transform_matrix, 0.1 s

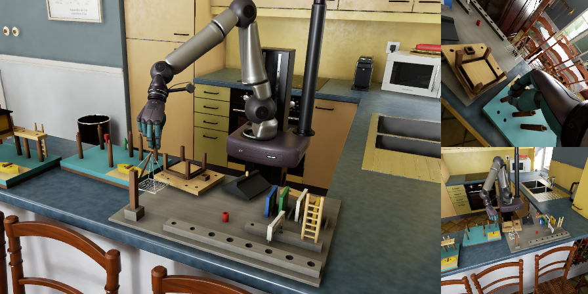R 446 -209 94, 5 -1 -100, 95 30 5, 3, tips 16 39 125, 24 54 125, 6 59 126, -10 43 56, -22 42 51. Base. Camera 1315 393 496, -85 -37 -36, -41 91 3
matrix: -0.298 0.953 0.052 0.446 0.954 0.299 -0.007 -0.209 -0.022 0.048 -0.999 0.094; gripper: 0.003; thumb: 0.016 0.039 0.125; index: 0.024 0.054 0.125; middle: 0.006 0.059 0.126; ring: -0.010 0.043 0.056; little: -0.022 0.042 0.051
base: 0.000 0.000 0.000

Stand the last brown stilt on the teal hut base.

matrix: -0.298 0.953 0.053 0.446 0.954 0.299 -0.007 -0.209 -0.023 0.049 -0.999 0.085; gripper: 0.000; thumb: 0.014 0.051 0.121; index: 0.023 0.049 0.124; middle: 0.006 0.049 0.122
